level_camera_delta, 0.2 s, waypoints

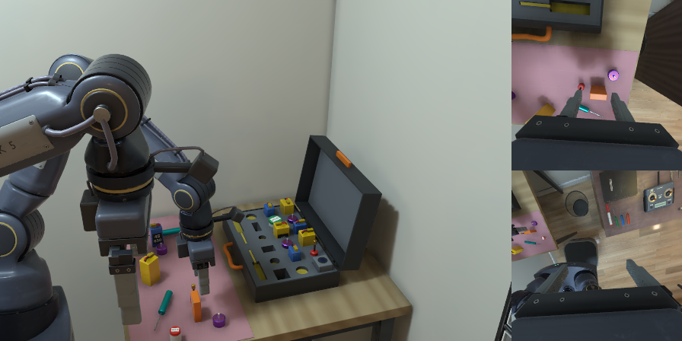R -139 414 505, 0 100 0, 12 0 -99, 110. L -114 770 933, 2 100 1, 27 0 -96, 54. Base. Camera 1669, 0 47 88, 100 0 0

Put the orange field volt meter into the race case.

R500500500500500500500 L487512491499500502500
